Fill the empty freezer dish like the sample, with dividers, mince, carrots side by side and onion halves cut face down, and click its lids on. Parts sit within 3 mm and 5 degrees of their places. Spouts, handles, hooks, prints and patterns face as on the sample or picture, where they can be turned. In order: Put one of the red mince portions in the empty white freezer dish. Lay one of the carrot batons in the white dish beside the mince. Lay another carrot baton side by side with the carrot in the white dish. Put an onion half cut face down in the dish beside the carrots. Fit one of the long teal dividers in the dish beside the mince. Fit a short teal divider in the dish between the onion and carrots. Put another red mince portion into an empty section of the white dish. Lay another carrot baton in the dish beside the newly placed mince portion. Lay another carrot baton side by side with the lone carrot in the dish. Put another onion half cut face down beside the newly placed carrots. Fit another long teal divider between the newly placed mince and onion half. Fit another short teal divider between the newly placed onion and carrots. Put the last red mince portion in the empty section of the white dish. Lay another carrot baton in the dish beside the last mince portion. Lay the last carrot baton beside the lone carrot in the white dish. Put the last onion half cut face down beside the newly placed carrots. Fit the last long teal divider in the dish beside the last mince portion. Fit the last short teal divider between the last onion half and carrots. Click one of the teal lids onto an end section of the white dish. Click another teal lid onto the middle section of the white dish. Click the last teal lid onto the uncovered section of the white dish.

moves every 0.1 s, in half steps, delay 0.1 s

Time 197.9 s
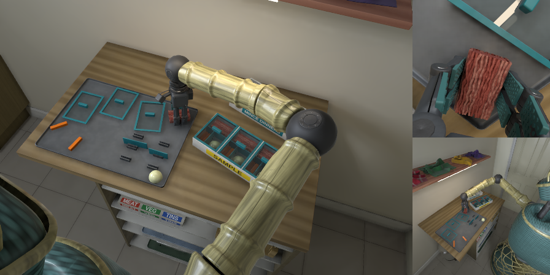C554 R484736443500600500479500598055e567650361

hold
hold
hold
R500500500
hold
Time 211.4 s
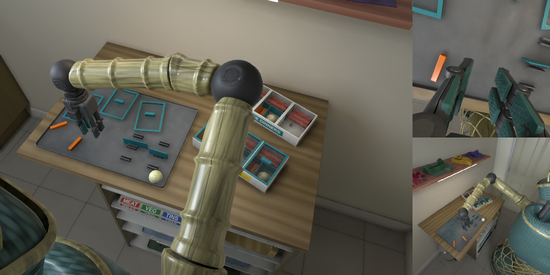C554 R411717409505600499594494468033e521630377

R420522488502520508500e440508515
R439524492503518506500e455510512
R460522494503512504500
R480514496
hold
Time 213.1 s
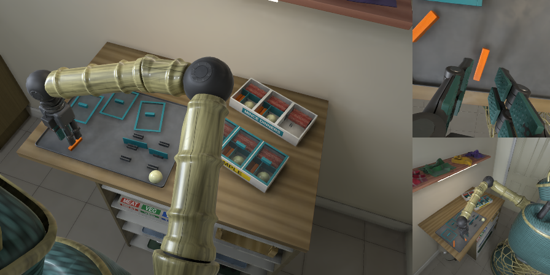C554 R393724407500600500589500454033e505632381

R497538501
R498536499
R500530500
R500520500
R500510500
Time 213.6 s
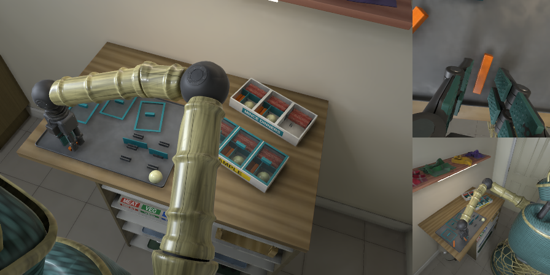C554 R393734407500600500588500453033e503637383

hold
hold
hold
R500500500500500500476
hold
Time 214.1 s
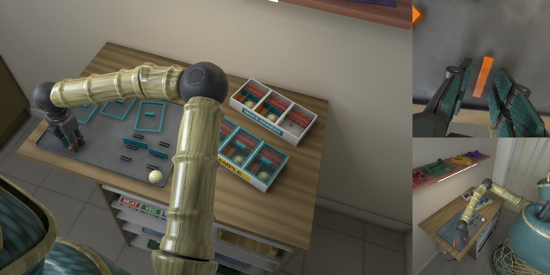C554 R393735407500600500588500453033e503637383

hold
hold
hold
hold
R500500500500500500497
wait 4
R500480500e508496498
R503456499e513486493
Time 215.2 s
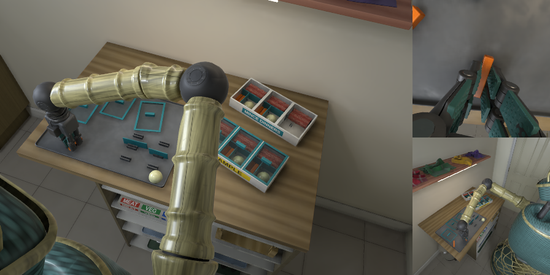C554 R393735407500600500588500453012e503637383

R515436501e525470487
R533430502e540464481
R562436506501502503500e568466475
R587450511e590476472
R602464514501502503500e599484469
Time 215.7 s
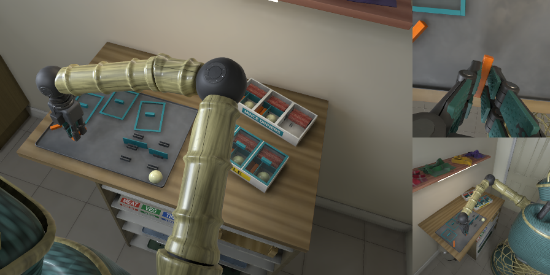C554 R403718408499600501588501453012e513630379

R606478514501504503500e598492466
R607490512e597500464
R609496513500504500500e596504461
R611498514502504501500e595508458
R611498514e593508455
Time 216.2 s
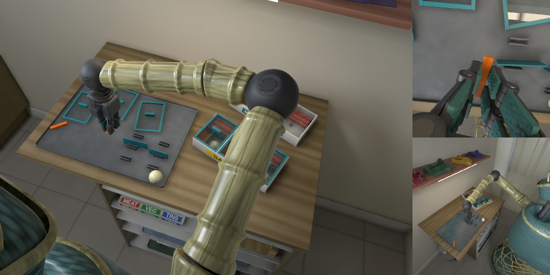C554 R432714412497600502586504450012e540629370

R607500512501502503500e589512453
R609500513e587512449
R609500513502504501500e580514448
R609498513502504501500e577516446
R609498513e572518446
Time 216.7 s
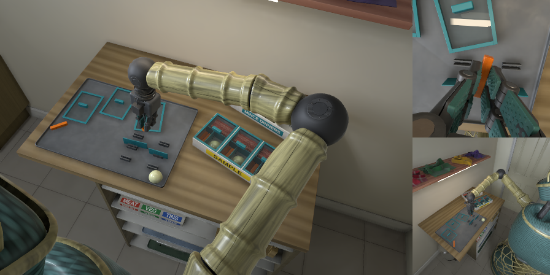C554 R462714416494600504585507448012e564632356

R609500513502502501500e570518442
R609500513502504501500e565518442
R609498513502504501500e560520444
R609500513502504501500e559522441
R607502512501502503500e554522443
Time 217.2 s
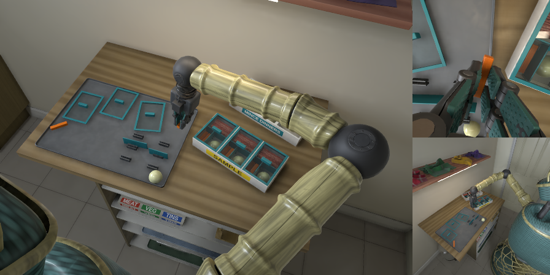C554 R492714420492600505583509446012e584637341

R609500513501502503500e549520443
R609498513502504501500e546522445
R609500513502504501500e539520448
R608500515502502501500e537520449
R606498514502502501500e532522454
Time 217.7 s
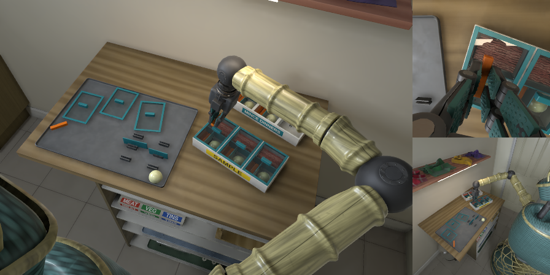C554 R522714423490599506582512444012e597644325

R609500513502504501500e531524455
R609500513502504501500e527520458
R609500513e523516462
R606500514502502501500e518514467
R606502514504504502500e517516468
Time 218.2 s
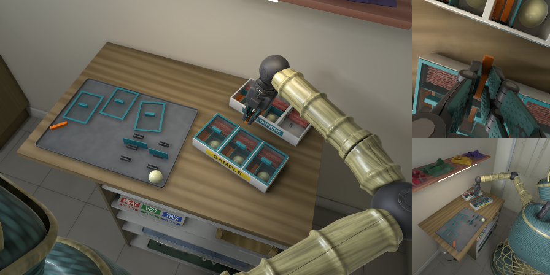C554 R551714427488599508580514442012e605649314

R609506513e515518472
R604510513503502499500e512520482
R594518512503504499500
R581524510502504501500
R560526507502502501500
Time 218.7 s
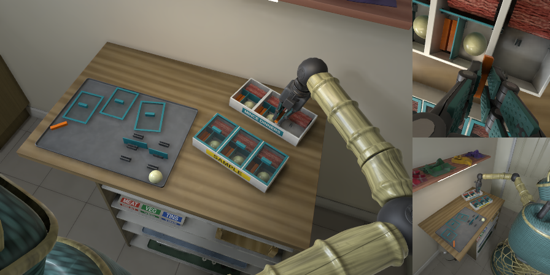C554 R579718431486599510578517440012e609654307

R538522505
R517514502
hold
hold
hold
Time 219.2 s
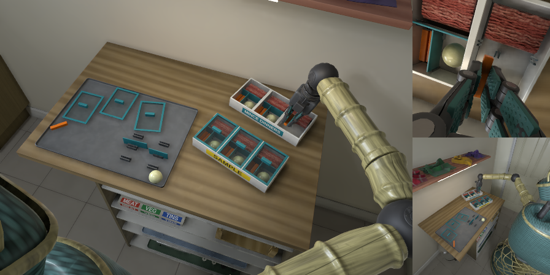C554 R587722432486598511578518440012e609656307

hold
hold
R497498501
hold
R496498500
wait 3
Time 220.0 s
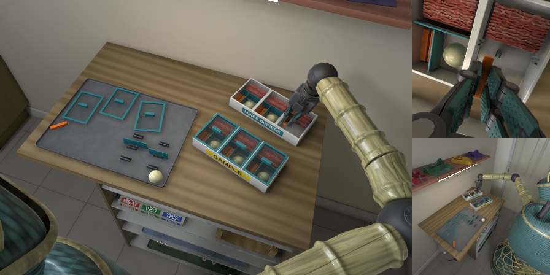C554 R586722432486598511578517440012e609656307

R500514500
R500530500
R499542502
R496542503e502522505
R495536502e502518501
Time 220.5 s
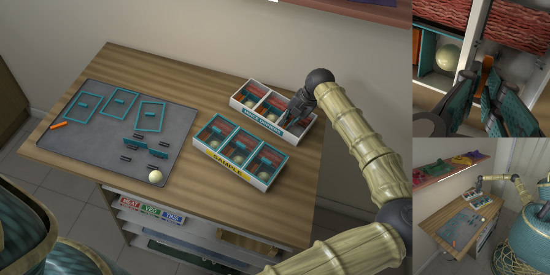C554 R586729432486598510578517440012e609657308

R496530500
R497518501
R497510501
hold
hold
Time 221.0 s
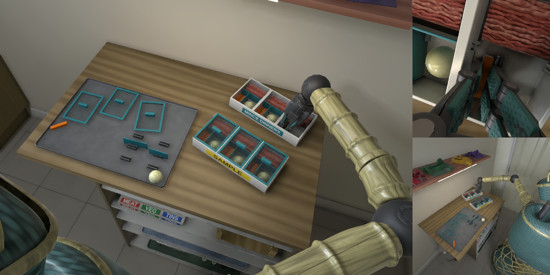C554 R586734432486598511578517440012e609660309

R498500499500502500510
R498500499500502500504
R501494498
R501484498
R510480490499500497500
R526486478497500496500
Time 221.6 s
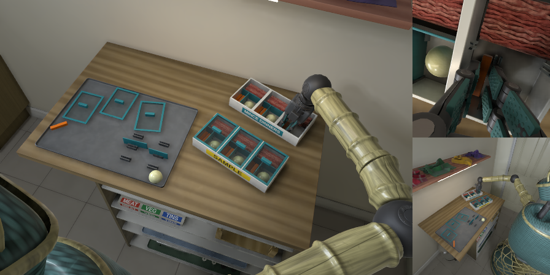C554 R586733432486598511577518439016e610660308

R531500476495500493500
R520518484493500492500
R501522498
R483510511e495506518
R478498515
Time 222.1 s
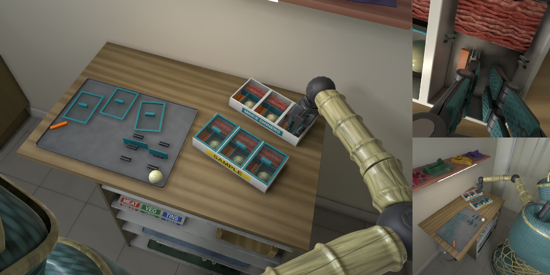C554 R591735428491599507578511438016e610659306

R483496511
R492498507
hold
hold
hold
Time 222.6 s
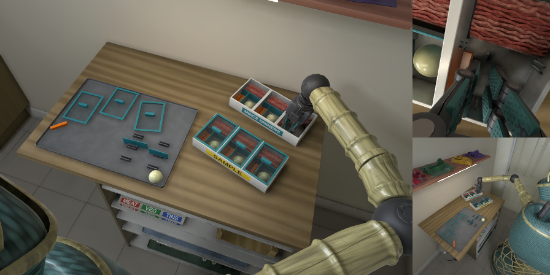C554 R588735431491599507578511438016e609659309

R498478499
R500456496
R499434493
R488426493498498499500e498480495
R452436497499486497500e494482506
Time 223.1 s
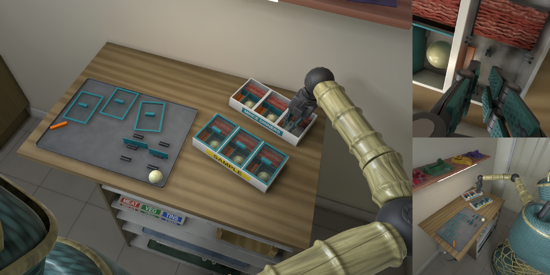C554 R588724430491599507578511438016e609656308

R414460499499476497517e490480515
R395476500498468499500e486484526
R389484499498462499500e483484532
R389492499498460499500e480486537
R391494500500460500500e478488540
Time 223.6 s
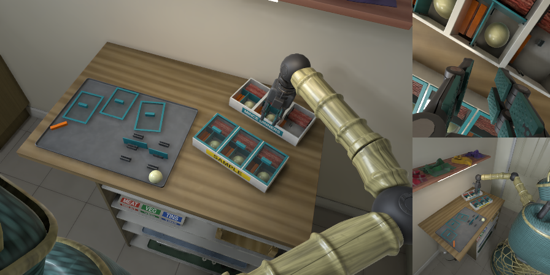C554 R564716429492600504592509461033e606651312

R388498501500460500500e476490544
R389498499500462500500e473488545
R389500499500460500500e471490550
R391498500500460500500e468490551
R388498501500460500500e464488553
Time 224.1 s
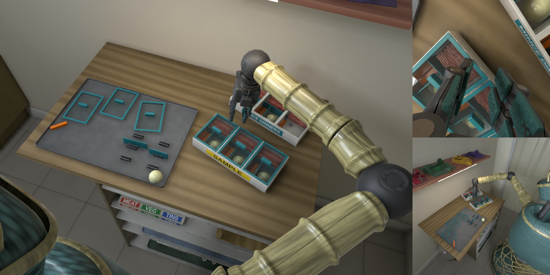C554 R535715429492600501600508498033e599648324

R391500500500462500500e462492554
R391500500500462500500e459492555
R391500500501462498500e453488557
R389498499501460498500e450490559
R389498499500460500500e448492558
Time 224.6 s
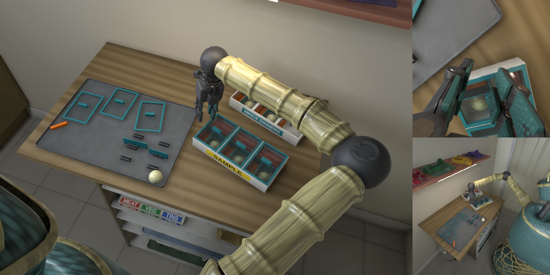C554 R505715429494600498594506533033e588645339

R391500500500460500500e444492558
R391500500500460500500e442496557
R391500500502462501500e437496557
R391500500502462501500e433496557
R392498498503462499500e432498554
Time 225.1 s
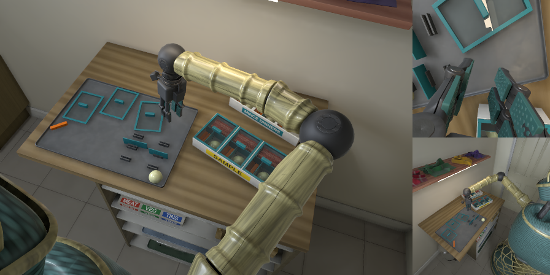C554 R476715429496600497576505565033e572643355

R392500498503460499500e428500554
R391500500502460501500e424500552
R391500500502460501500e421502550
R391500500502462501500e418502547
R391498500502462501500e417504544
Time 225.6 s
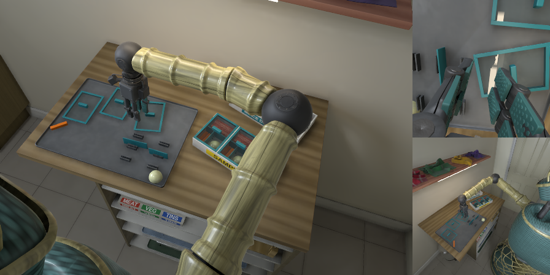C554 R446716429498600497547504588033e552643369

R391498500503460499500e414506542
R393500501503462499500e414506537
R391500500502462501500e410510536
R391500500502460501500e410510531
R391502500502460501500e408510527
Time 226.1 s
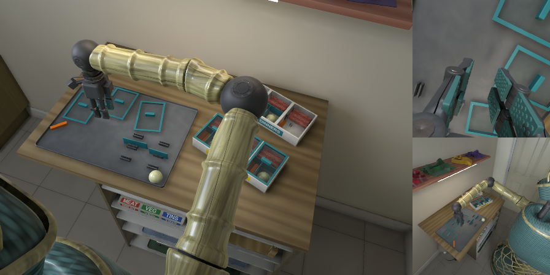C554 R420715429500600497516503599033e528644380

R391502500504462502500e405510524
R392506498504462502500e404514521
R394512499504460502500e404520518
R404516500504460502500e413522514
R419520499502462501500e425522509
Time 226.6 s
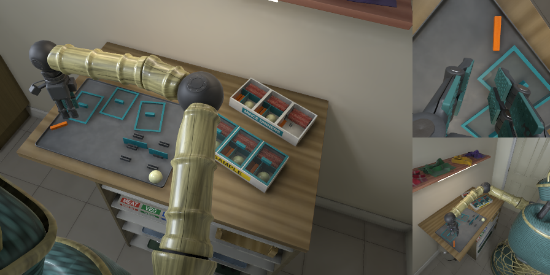C554 R388717429500600499475501597033e501648386

R441522500502466501500e444520506
R459522500504472502500e466520504
R479514500504484502500
R492504498501494503500
hold
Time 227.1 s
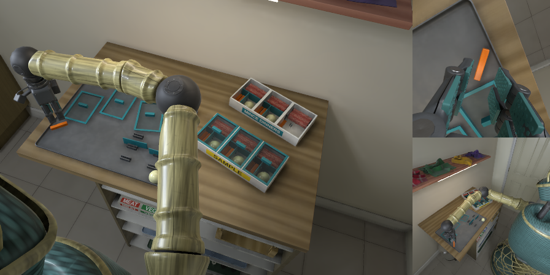C554 R375722429500600500452500588033e487653388

R500498500500500500500
R502500501
R503502499500500500484
R504516497504500502500
R505530496507500504500
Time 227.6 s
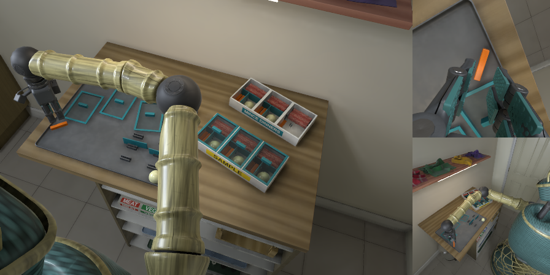C554 R376722429500600500452499588020e488653388

R502538496
R501538498e504524505
R500536500
R499532502
R498520499
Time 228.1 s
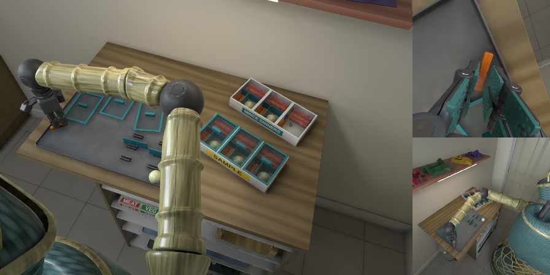C554 R376732429498600503452496588017e490657388

R498510499
hold
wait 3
R501500498
hold
R501500498
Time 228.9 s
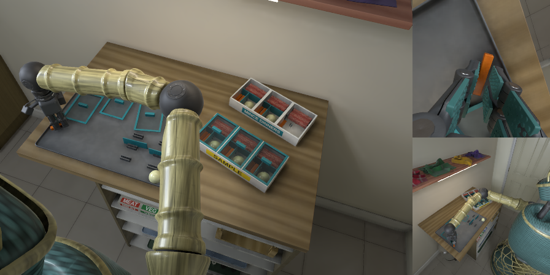C554 R376734429498600503452496587017e489658389

R501500498
hold
hold
R500500500500500500492
hold
hold
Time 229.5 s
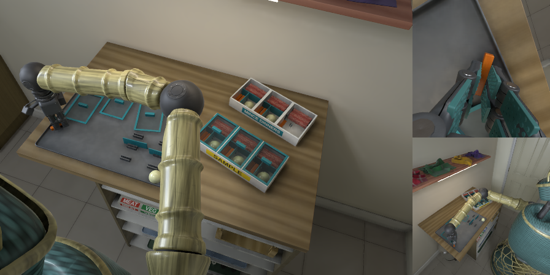C554 R376734428498600503452496587012e489658389

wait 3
R500478500
R503456499500502500500e504482497
R516436500498512499500e517468493
R536430501498524499500e533456490
R567434502498534499500e559456488
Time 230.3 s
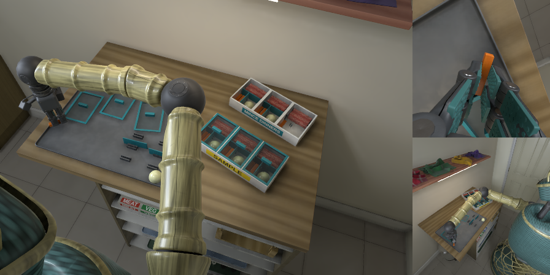C554 R378727428498600503455497589012e491654388

R591450499496538498500e580466486
R606466501496540500500e593474484
R609480500494540499500e595480481
R609490500495538497500e595484476
R613496502496538498500e596492474
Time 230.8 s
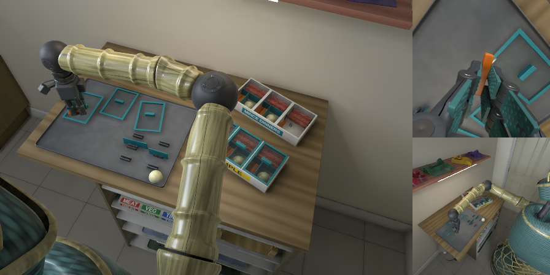C554 R401714429499600501488499599012e512645384

R615498501496540500500e595496472
R618500500496540500500e595496467
R615500501496540500500e591492463
R611500501496540500500e584494462
R611500501496540500500e584498459
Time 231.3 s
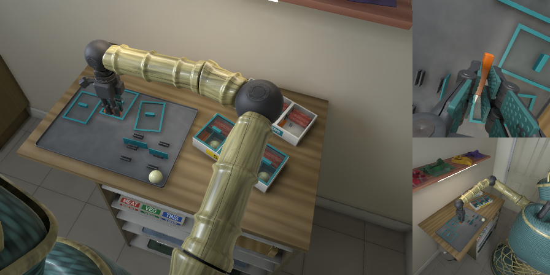C554 R432714429499600498524502597012e538643376

R613500502496540500500e584500454
R611500501496538500500e580502452
R611500501497538501500e577502451
R609500500497538501500e577502446
R611500501497540501500e572504446
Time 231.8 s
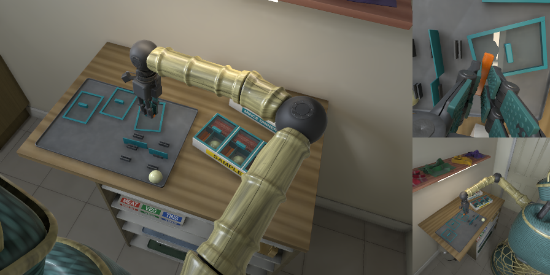C554 R462714429496600496558505582012e561643363

R611500501497540501500e569506444
R611500501497538501500e565506442
R611498501497538501500e561506442
R611498501497538501500e556506444
R611500501497540501500e555510441
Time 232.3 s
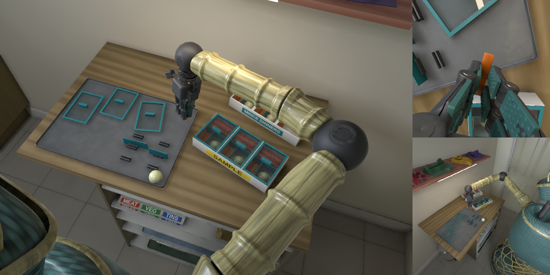C554 R493714430493600496583508555012e581645347

R611500501499540502500e553512440
R611500501499538502500e547510443
R610498503499538502500e545512442
R610498503499540502500e541514445
R610498503499540502500e536510447
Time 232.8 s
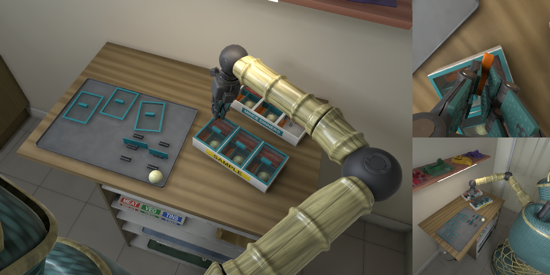C554 R523714430489599498597511521012e595648331

R611500501499540502500e533510447
R611500501500538500500e532516449
R611500501502538501500
R611502501501540503500
R611506501501540503500e522512460
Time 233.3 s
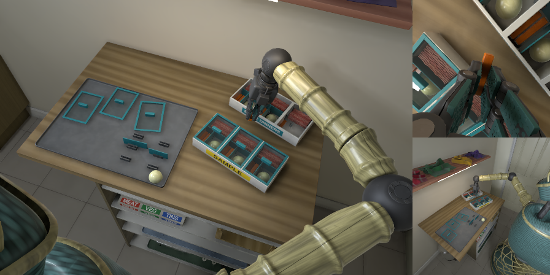C554 R553714431486599502598514485012e604652318

R608512502500540500500e519516465
R597516502502538501500e516516470
R583520502502538501500e513516475
R561522501502536501500
R540522501502530501500
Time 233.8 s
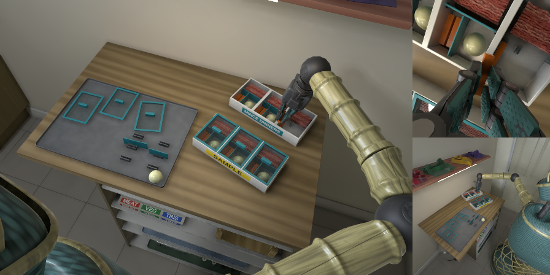C554 R581718431485599508585517451012e609656308

R518512501500518500500
hold
R498498499
hold
R498502499
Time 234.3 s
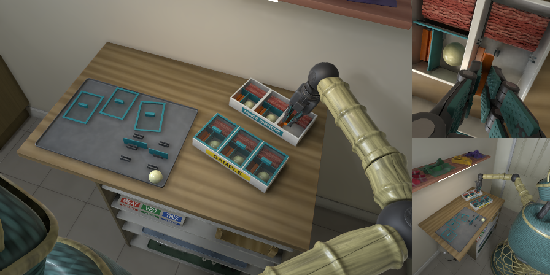C554 R587721431486598510577517439012e610657307

R497514501
R496528503
R496538503
R496542500
R496538498
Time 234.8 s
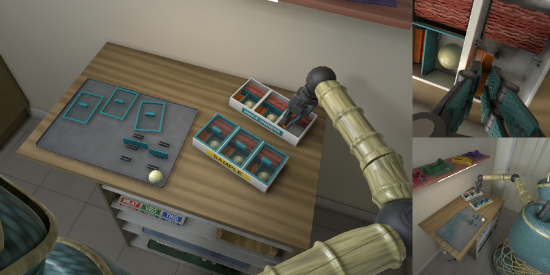C554 R586727432486598510577517439012e610658307

R498528499e502514501
R497516501e502514501
R497510501
hold
hold
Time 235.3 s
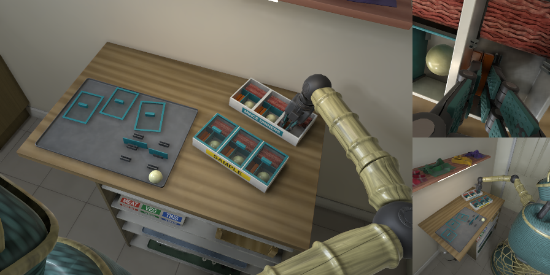C554 R586734432486598510577517439012e610661308

hold
hold
R500500500500500500510
R500500500500500500504
hold
hold
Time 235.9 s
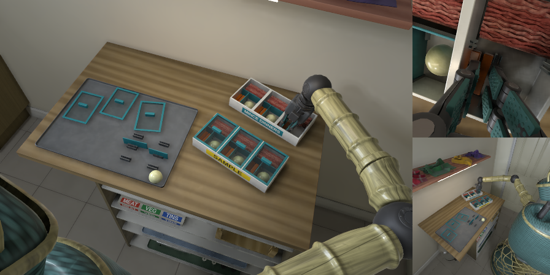C554 R586734432486598511577518439016e610661308

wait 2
R501480498
R503458495
R496438491
R484430487
R451444478498496499500e502484488
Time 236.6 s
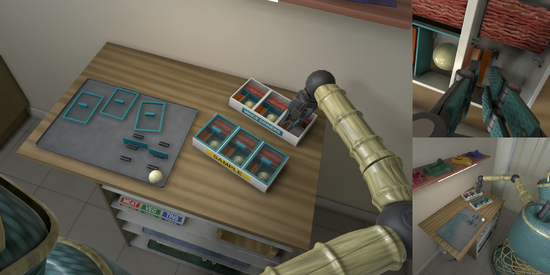C554 R586726431486598511577518439016e610658306

R420462468496492498540e502488488
R404480464496486500540e499490497
R398486461493482501540e496492507
R397494460491478500524
R397498460491478500500
